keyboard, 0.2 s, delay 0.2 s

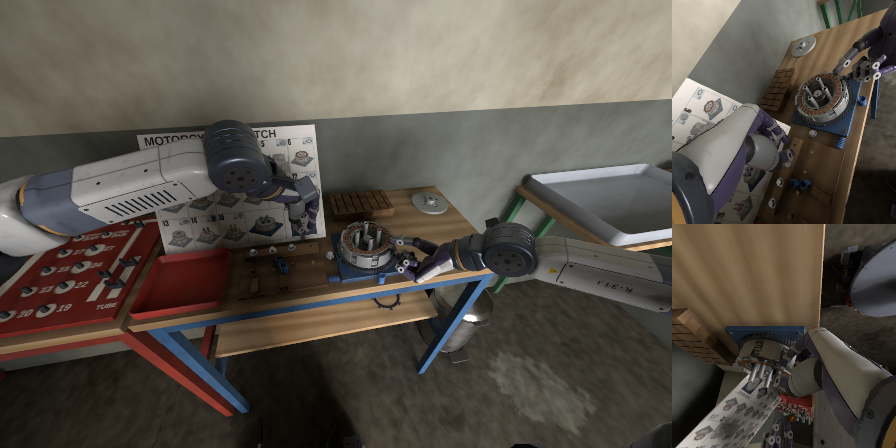R 135 398 382, -81 3 58, -4 99 -11, 5, tips 15 32 125, 16 60 125, 6 43 72, -10 41 62, -22 39 56. L -64 330 372, 1 100 0, -53 0 -85, 2, tips 15 -34 125, 16 -59 126, 7 -44 74, -10 -40 66, -22 -39 60. Base. Camera 1307, 0 65 76, 100 0 0

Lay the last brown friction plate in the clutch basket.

R> d4 s2 middle 0 1 1 L> x1
